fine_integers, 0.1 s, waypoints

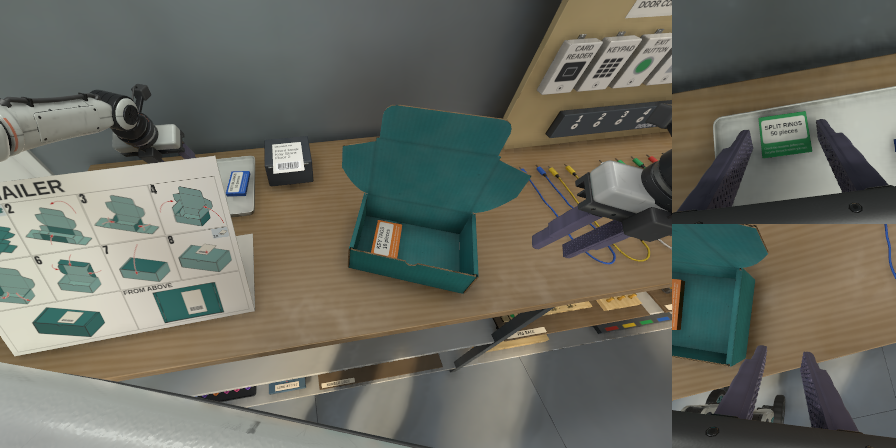R 466 -295 162, 19 12 -98, -9 -99 -14, 40. L 665 530 40, 45 14 -88, 30 -95 0, 74. Base. Head 10 52. Camera 144 13 554, 61 11 -79, 17 -98 0
46579,-29455,16185,-29969,1537,-2756,3982,66459,53038,3980,-29461,-4518,-7309,7389,0,0,0,1742,9084

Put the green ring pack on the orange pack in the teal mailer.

46562,-29470,16150,-29966,1538,-2758,3981,67247,53177,2180,-29472,-4606,-7216,7389,13,6,0,1718,9059
